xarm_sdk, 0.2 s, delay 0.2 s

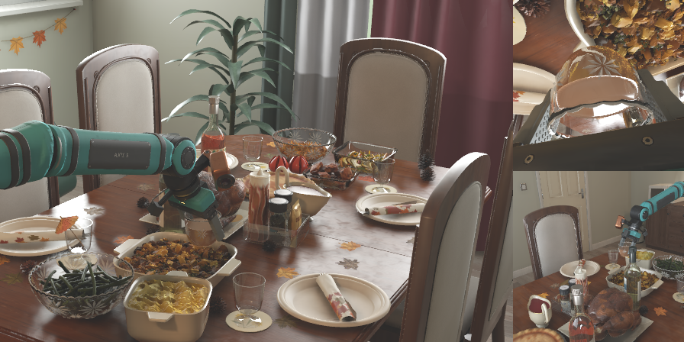R 837 -84 927, 46 -10 -88, 22 98 1, 82. Camera -638 -995 1644, 84 45 -31, 48 -88 4
arm.set_servo_cartesian([837.5, -84.1, 927.1, 179.6, 28.0, 167.2])
arm.set_gripper_position(631)

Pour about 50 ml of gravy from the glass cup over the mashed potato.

arm.set_servo_cartesian([719.8, -91.9, 924.0, 179.7, 27.6, 167.2])
arm.set_gripper_position(554)
